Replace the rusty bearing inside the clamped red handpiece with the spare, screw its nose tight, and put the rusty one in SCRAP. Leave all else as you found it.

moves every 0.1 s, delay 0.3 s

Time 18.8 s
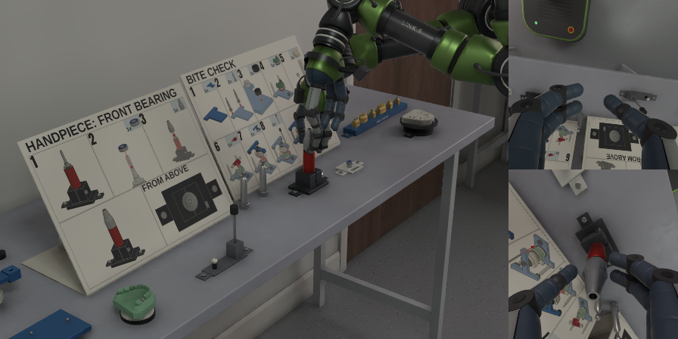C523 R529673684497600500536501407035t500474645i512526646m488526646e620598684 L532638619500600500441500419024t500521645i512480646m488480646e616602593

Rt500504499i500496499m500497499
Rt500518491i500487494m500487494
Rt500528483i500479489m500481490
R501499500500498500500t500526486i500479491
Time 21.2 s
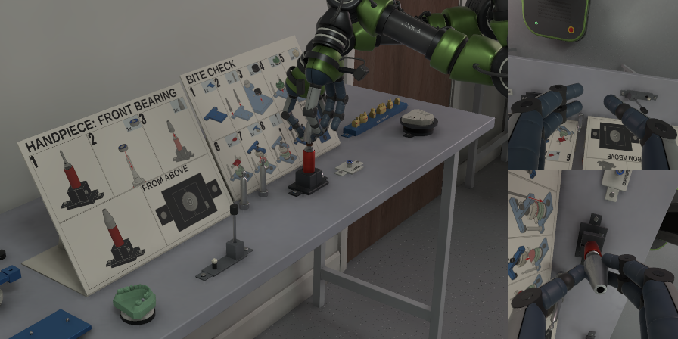C523 R529664684506600498593494465016t500484643i512518645m488516645e628602688 L532638620500600500440500420024t500521645i512480646m488480646e616602593

R544500541500515500500 L498515571501526498500
R551517547500517500500 L498521575502527498500
R553530548500518499500 L499524577502527498500
R553538548500518499500 L499527578502528498500
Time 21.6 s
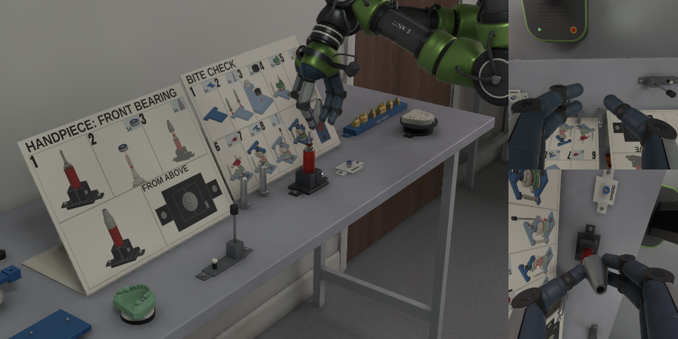C523 R538657692505600497589494455016t500484643i512518645m488516645e637605691 L531641637502600500424502435024t500521645i512480646m488480646e606605593

R552544547500517500500 L498528577502528498500
R551546547501517500500 L498527575503527498500
R550547546501517500500 L498525570503525498500
R549545544501517500500t500526487i500476489m500478490 L498521557502520498500
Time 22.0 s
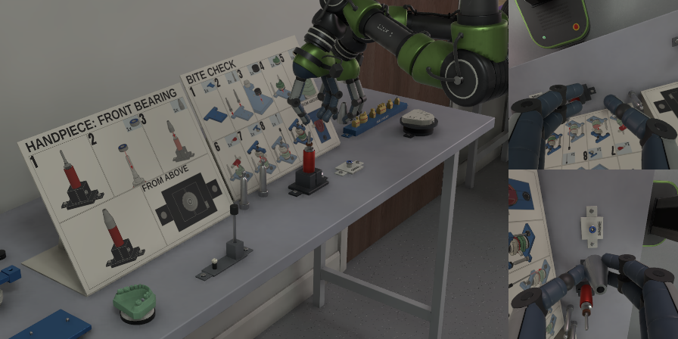C523 R553668707505600495579493439016t500484643i512518645m488516645e651607693 L530649661504600500409504460024t500521645i512480646m488480646e595607600

R547542541501516500500 L499515542502515499500
R539535534501513500500 L500509525
R529526525501509500500 L501504512501505500500
R517515514501506500500 L500501503501502500500
